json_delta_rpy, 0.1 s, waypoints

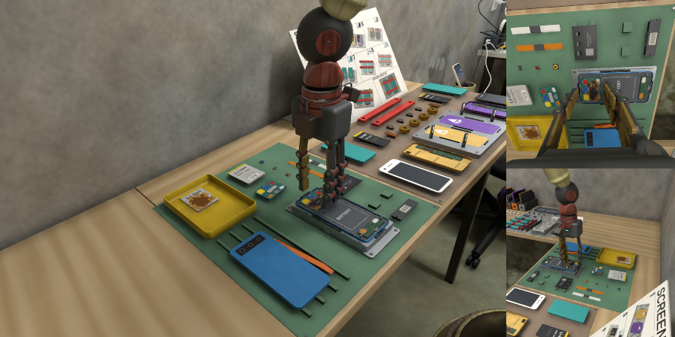R 584 152 52, 3 -1 -100, -88 47 -3, 53. Camera 479 691 437, 34 -78 -52, -93 -35 -9

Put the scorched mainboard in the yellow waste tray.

{"arm": {"position": {"x": 0.1, "y": -0.6, "z": -9.3}, "rotation": {"roll": 0.0, "pitch": 0.2, "yaw": -0.6}}}
